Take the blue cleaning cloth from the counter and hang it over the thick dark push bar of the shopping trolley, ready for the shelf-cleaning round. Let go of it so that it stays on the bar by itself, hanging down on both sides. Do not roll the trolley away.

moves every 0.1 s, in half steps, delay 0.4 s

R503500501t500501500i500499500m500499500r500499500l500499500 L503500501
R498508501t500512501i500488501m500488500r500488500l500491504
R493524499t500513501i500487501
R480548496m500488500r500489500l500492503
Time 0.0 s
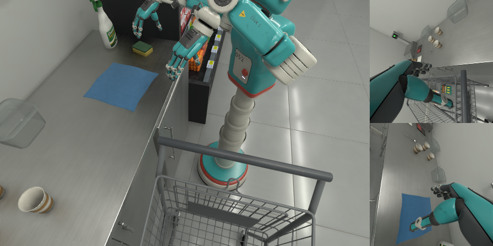C553 R470588404500600500413500450064t510492581i514569582m503570583r492570580l481569568e494580458 L497578347500600500586500550063t510508581i514431582m503430583r492430580l481431568e557571345

R469572495t500506500i500498500m500500499r500496500
R462590494t501520497i500491499m500496499r500498500l500497501
R459598493t500508500i500497500m500497500r500499500
R458600491t501519496i500489499m500492500
R456600492t500490501i500504500m500500501
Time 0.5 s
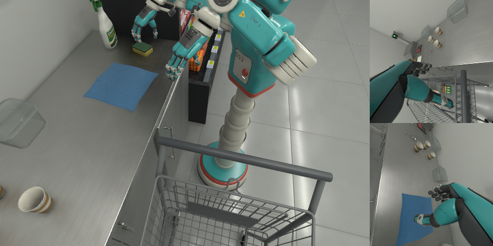C553 R467595404500600500413500450043t510505582i514557583m503557583r492558580l481559572e493583459 L497578347500600500586500550063t510508581i514431582m503430583r492430580l481431568e556571345

R456600492
R456602492m500503500
R456602492
R458600491
R462592494
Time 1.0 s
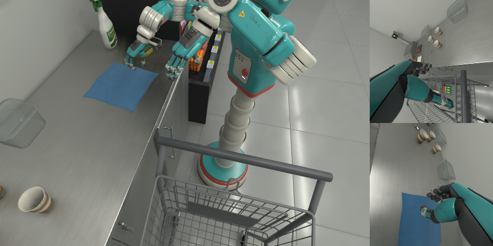C553 R454621401501600500413501450026t510517582i514551583m503554583r492557580l481557572e491595460 L497578347500600500586500550063t510508581i514431582m503430583r492430580l481431568e556571345

R466582494
R476562496
R486538498
R496516500
hold
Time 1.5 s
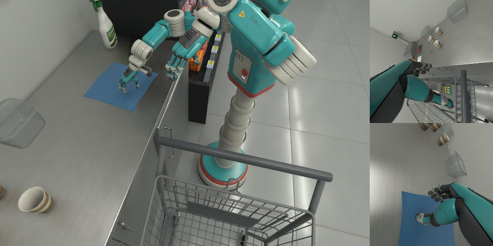C553 R443647399501600500413501450040t510506583i514556583m503556583r492556580l481557572e490607453 L497578347500600500586500550063t510508581i514431582m503430583r492430580l481431568e556571345

hold
R505498502
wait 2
R507496501
R510496502
hold
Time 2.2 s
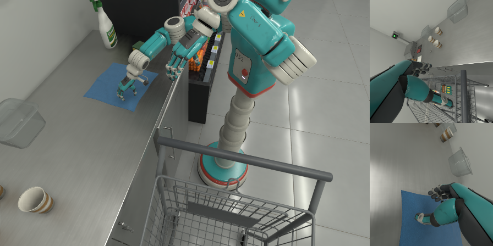C553 R439655398500600500413500450040t510506583i514556583m503556583r492556580l481557572e490611448 L497578347500600500586500550063t510508581i514431582m503430583r492430580l481431568e557571345

R505498502
hold
hold
R504512500
R504526500
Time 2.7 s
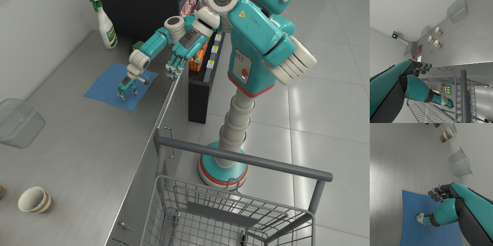C553 R440655399500600500413500450040t510506583i514556583m503556583r492556580l481557572e490611448 L497578347500600500586500550063t510508581i514431582m503430583r492430580l481431568e557571345

R503536501
R503538501
R505534502
R505526502
R505520502
R505516502
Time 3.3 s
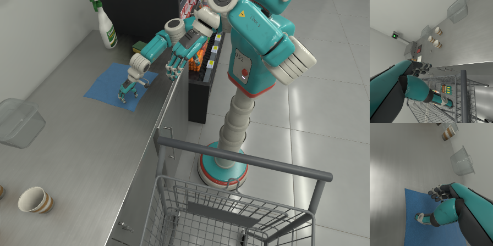C553 R439660398500600500413500450040t510506583i514556583m503556583r492556580l481557572e491613447 L497578347500600500586500550063t510508581i514431582m503430583r492430580l481431568e557571345

hold
R507508501 L503500501
hold
Rt501499500
hold
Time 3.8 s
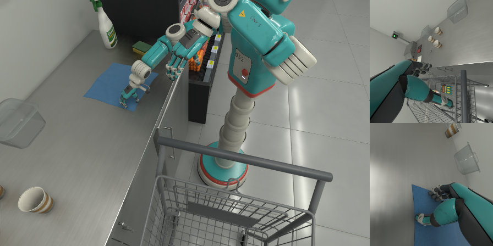C553 R439666398500600500413500450040t510506582i514555583m503555582r492556580l481557572e492616444 L497577347500600500586500550063t510508581i514431582m503430583r492430580l481431568e557571345

Rt501504500i500495500m500495501r500495500l500496500
hold
Rr500495500
R506508504i500495500m500495500r500495500l500497500
Rt501505500i501495500m500495500r500495500l500496500
Rr500495500
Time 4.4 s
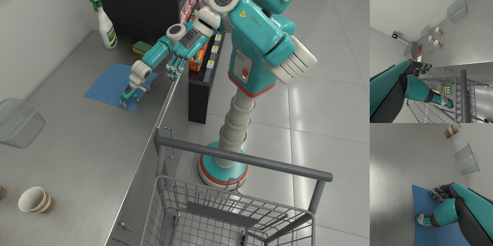C553 R439666398500600500413500450039t509506582i513555583m502554582r492554580l481555573e492617443 L497578347500600500586500550063t510508581i514431582m503430583r492430580l481431568e556572345

Ri500495500m500496500r500495500l500496500
Rt501505500i500496500m500496500r500495500l500496500
Rt501505500i500496500m500496500r500494500l500496500
Rt501506500i500496500m500496500r500494500l501495500
Ri500496500m500496500r500494500l501495500
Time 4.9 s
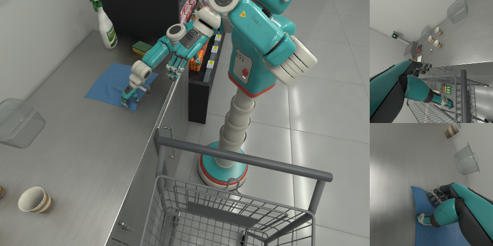C553 R439666398500600500413500450031t509507582i514549583m502548582r492547580l481550572e492617443 L497578347500600500586500550063t510508581i514431582m503430583r492430580l481431568e556572345

Rt501506500i500496500m500496500r500494500l500494500
Rt501506500m500496501r500494500l500494500
Rt501507500i500497501m500496501r500494500l500494500
Ri500497501m500496501r500494500l500494500
Rt501507500i500496501m500496501r500494499l500494500
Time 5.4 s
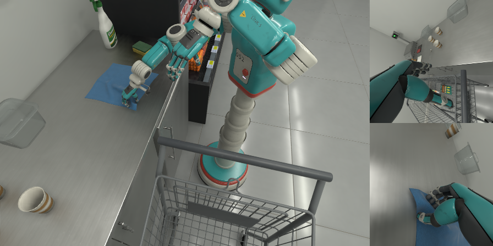C553 R439666398500600500413500450024t509509582i514544582m502542582r492538581l482543572e492617443 L497578347500600500586500550063t510508581i514431582m503430583r492430580l481431568e556572345

Rt501507500i500495500m500495500l501494500
Rt501508500i500494500m500495500
Rt501508500i500495499m500495500r500499500l501497499
Rt501508500i500495499m500495500
Rt501509499i500496498m500496500
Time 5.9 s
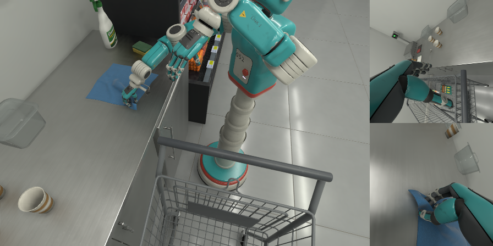C553 R439666398500600500413500450012t509515582i514537583m502536583r492530580l481534573e492617443 L497578347500600500586500550063t510508581i514431582m503430583r492430580l481431568e556572345

Rt501509499i500497499
Ri500499500
Rt503521492i499494497m501496497
Rt505534481i498486492m502492495
Rt508541471i498480487m502489493
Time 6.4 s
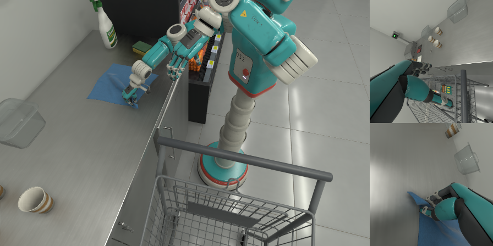C553 R440666398500600500413500450001t509519583i514530582m502529583r492528580l482530572e492617443 L498577347500600500586500550063t510508581i514431582m503430583r492430580l481431568e556572345

R502502504 L502500504501500502500
R502488504 L504500503507498506500
R505466502m502488492 L508502503514496511500
R511440499498498501500 L513502505521496517500
R520422495495496498500 L518504505525494519500
R530408488491494495500 L517506503525494521500
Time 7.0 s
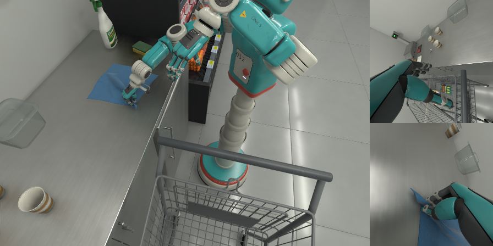C553 R439666398500600500413500450000t509522583i514530582m503529583r492528580l482530572e492616443 L497578347500600500586500550063t510508581i514431582m503430583r492430580l481431568e556572345

R536402483489494492500 L514506502527494520500
R539400480489492492500 L512508501527494520500
R542402476489490490500 L512508501527494520500
R547404473487490491500 L512508503528494522500
R553408471487492491500 L512508503528494522500
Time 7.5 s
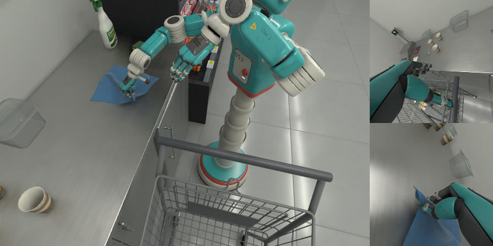C553 R442651397502600497415500448000t510523583i514531582m502530584r492528580l482530572e490609450 L499579348485597518584503554063t510508581i514431582m503430583r492430580l481431568e562576339

R556410469489492490500i497480486 L514508502527494520500
R559414466489492492500 L512506503525494521500
R562420462489492492500 L511508504526494523500
R565422461489492492500 L511508506528494522500
R567422460489492492500 L513508505527494520500
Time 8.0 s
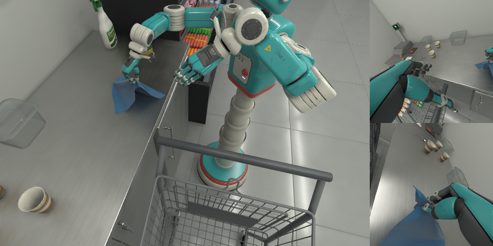C553 R453625389511599487419501441000t510523582i514531582m502530584r492528580l482530572e490600452 L501581348466585540580504560063t510508581i514431582m503430583r492430580l481431568e569584333

R567424460489492492500 L513508505527494520500
R568426462488492493500 L511508504527492520500e533520495
R564428463488492493500 L509508505527492520500e534516497
R561432465489492492500 L510508507527494520500
R554440468491494491500 L510508507525494519500
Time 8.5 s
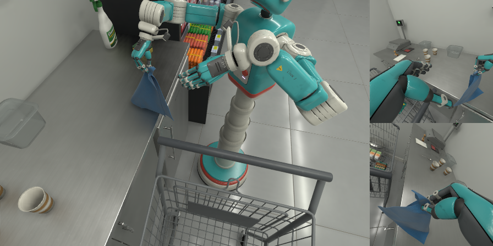C553 R469604379520596479424501435000t510523582i514531582m502530584r492528580l482530572e490591446 L503582349448565556576504565063t510508581i514431582m503430583r492430580l481431568e578591330

R544450475493494494500 L507506506518496516500
R533464485494496496500 L505504506512498512500
R521478492 L503502505508498507500
R511488499497498499500 L503502505506498504500
R505494502 L503500505503500501500
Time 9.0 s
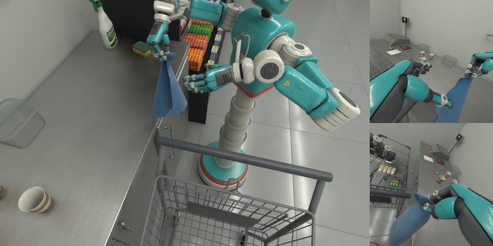C553 R485586368528592472428501430000t510524582i514531582m502530583r492528580l482530572e494581437 L505584350435539565571501570063t510508581i514431582m503430583r492430580l481431568e587596329

hold
hold
hold
hold
hold
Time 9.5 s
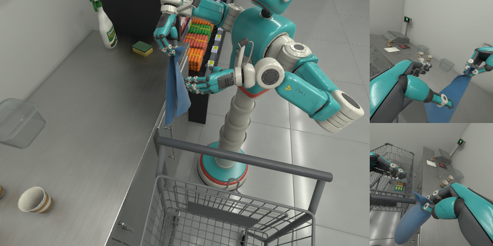C553 R490580365531590470430500428000t510524582i514531582m502530583r492528580l482530572e496578434 L506585350432529567570500571063t510508581i514431582m503430583r492430580l481431568e590597329

R499500507 L503498505
hold
L501498506
hold
hold
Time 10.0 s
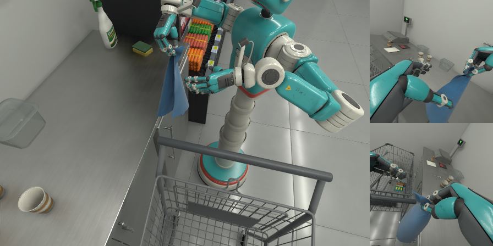C553 R490580365531590470430500428000t510524582i514531582m502530583r492528580l482530572e496578434 L506584350432529567570500571063t510508581i514431582m503430583r492430580l481431568e590597329

L502500504
hold
hold
R500500504
hold
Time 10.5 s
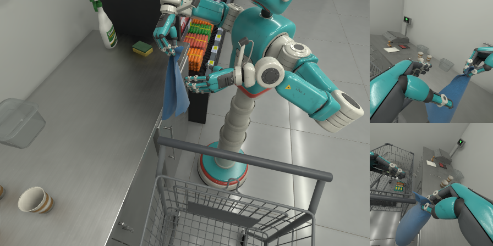C553 R490580365531590470430500428000t510524582i514531582m502530583r492528580l482530572e496578434 L506584351432530567570500571063t510508581i514431582m503430583r492430580l481431568e590597329

hold
hold
hold
hold
hold
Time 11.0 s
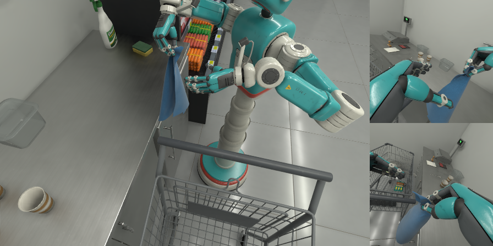C553 R490580365531590470430500428000t510524582i514531582m502530583r492528580l482530572e496579434 L506584351432530567570500571063t510508581i514431582m503430583r492430580l481431568e590597329

hold
hold
hold
L490504516
L478508528
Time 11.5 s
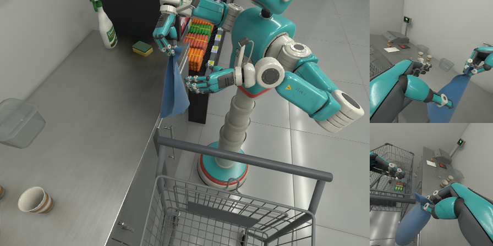C553 R490580365531590470430500428000t510524582i514531582m502530583r492528580l482530572e496579434 L506584351432530567570500571063t510508581i514431582m503430583r492430580l481431568e590597329

L461514540
L452520549
L454520548
L462516542
L469512537
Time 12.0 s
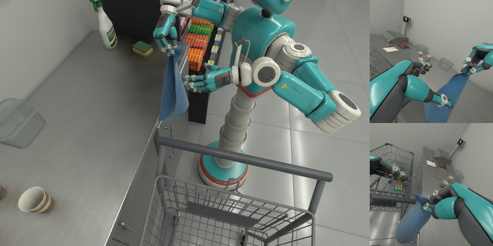C553 R490580365531590470430500428000t510524582i514531582m502530583r492528580l482530572e496579434 L504585353432530567570500571063t510508581i514431582m503430583r492430580l481431568e587597329

L473512532t500495501i500504501m500505500r500505500l500503502
L480510527i500505501
L485506520t500494501i500506501m500505500r500505500l500504502
L493502512t500495500i500504500m500505500r500505500l500504502
Li500503500m500505500r500505500
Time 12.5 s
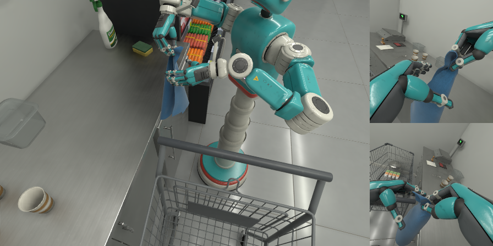C553 R490580365531590470430500428000t510524582i514531582m502530583r492528580l482530572e496578434 L492590364432530567570500571063t510508581i514431582m503430583r492430580l481431568e573599330

Lt500497500i500503500m500505500r500505500l500502501
Lt500496500i500503500m500505500r500505500l500504501
Lt500496500i500503500m500505500r500505500l500504501
Li500503500m500505500r500505500
Lt500497500i500503500m500505500r500505500l500507501
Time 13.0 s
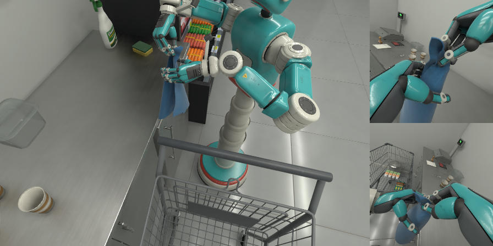C553 R490580365531590470430500428000t510524582i514531582m502530583r492528580l482530572e496578434 L488592367432530567570500571052t510500582i514438583m503438583r492438580l481437570e567601331

Lt500496500i500503500m500505500r500505500
Li500503500m500505500r500505500l500506500
Lt500496500i500503500m500505500r500505500l500504500
Lt500496500i500504500m500505500r500505500l500504500
Lt500496500m500505500r500505500l500505500
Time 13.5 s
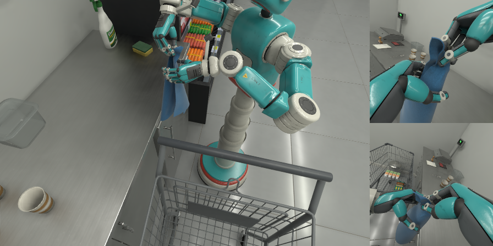C553 R490580365531590470430500428000t510524582i514531582m502530583r492528580l482530572e496578434 L489592367432530567570500571042t510495582i514442583m503445583r492445580l481442572e567601331

Lt500496500i500504500m500505500r500505500l500505500
Lt500496500i500505500m500505500r500505500l500505500
Lt500495500i500506500m500505500r500505500l500505500
Lt500495500i500507500m500505500r500505500l501505500
Lt500494500i500507500m500505500r500505500l501506500
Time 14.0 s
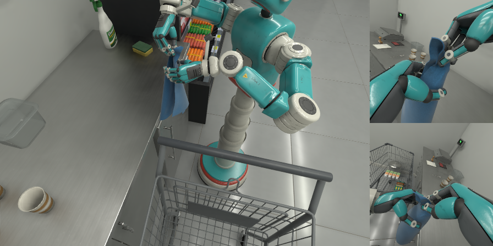C553 R490580365531590470430500428000t510524582i514531582m502530583r492528580l482530572e496578434 L489592367432530567570500571030t510490582i514447583m503453583r492452580l481451572e567601331

Lt500494500i500507500m500505500r500505500l500506500
Lt500494500i500507500m500505500r500505500l500506500
Lt500494500i500507500m500505500r500505500l500506500
Lt500494500i500507500m500505500r500505500l500506500
Lt500494500i500507499m500506500r500505500l501506500
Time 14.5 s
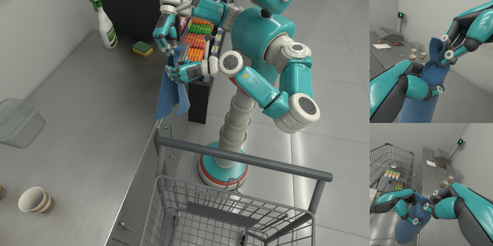C553 R490580365531590470430500428000t510524582i514531582m502530583r492528580l482530572e496578434 L489592367432530567570500571016t510483582i514456583m503460583r492460580l482458572e567601331

Lt500494500i500508498m500506500r500505500
Lt500493499r500505500
Lt500491498
Lt500490497m500504498
Lt502475489i498512495m501508495
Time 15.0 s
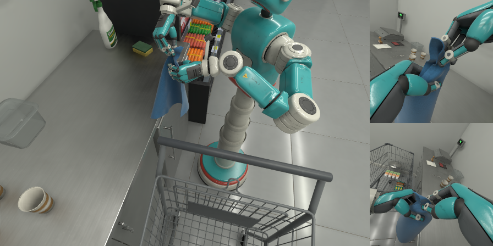C553 R490580365531590470430500428000t510524582i514531582m502530583r492528580l482530572e496578434 L489592367432530567570500571000t510476583i514465583m503467583r492467581l481467573e567601331

Lt505464477i497519489m502512492
Lt506461470i496523486m503513491
hold
Lm502511492
hold
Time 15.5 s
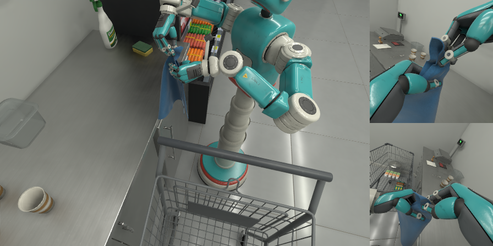C553 R490580365531590470430500428000t510524582i514531582m502530583r492528580l482530572e496578434 L489592367432530567570500571000t511474583i515467583m502470584r492472581l482470572e567601331

hold
hold
hold
hold
hold
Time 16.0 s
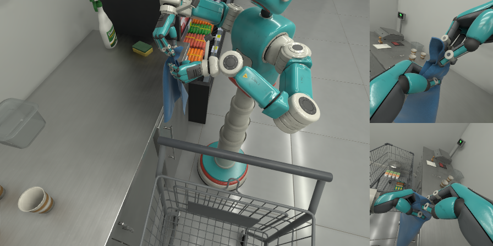C553 R490580365531590470430500428000t510524582i514531582m502530583r492528580l482530572e496578434 L489592367432530567570500571000t511472583i515465583m503472582r492472581l482470572e567601331

hold
hold
hold
hold
hold
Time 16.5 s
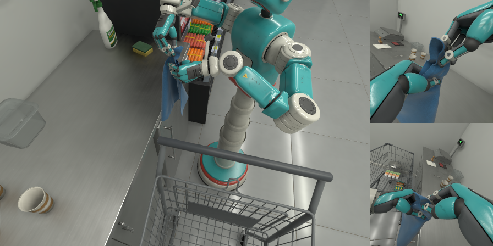C553 R490580365531590470430500428000t510524582i514531582m502530583r492528580l482530572e496578434 L489592367432530567570500571000t511472583i515465583m503472582r492472581l482470572e567601331

hold
hold
hold
hold
hold
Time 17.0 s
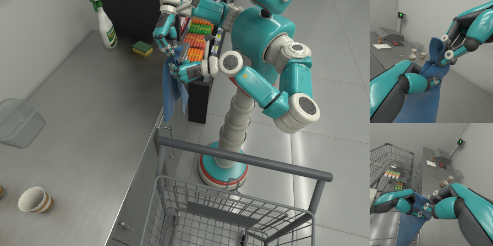C553 R490580365531590470430500428000t510524582i514531582m502530583r492528580l482530572e496578434 L489592367432530567570500571000t511472583i515465583m503472582r492472581l482470572e567601331

hold
hold
hold
hold
hold
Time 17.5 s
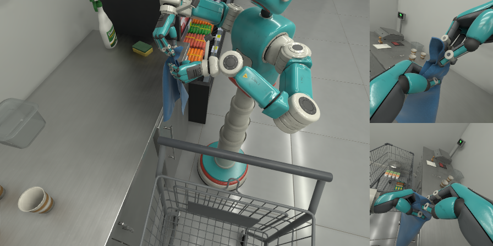C553 R490580365531590470430500428000t510524582i514531582m502530583r492528580l482530572e496578434 L489592367432530567570500571000t511472583i515465583m503472582r492472581l482470572e567601331

hold
hold
hold
hold
hold
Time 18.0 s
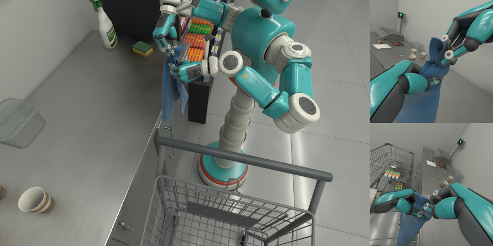C553 R490580365531590470430500428000t510524582i514531582m502530583r492528580l482530572e496578434 L489592367432530567570500571000t511471583i515465583m503472582r492472581l482470572e567601331

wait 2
Ri497480487
Rt505531481i498486492m501493495r500504501l499503501
Rt501512495i499501499m500506500r499510501l498510501
Rt500495499i500514501m500512500r499515500l499514501
Rt500491500m500515500r500514500l500513500
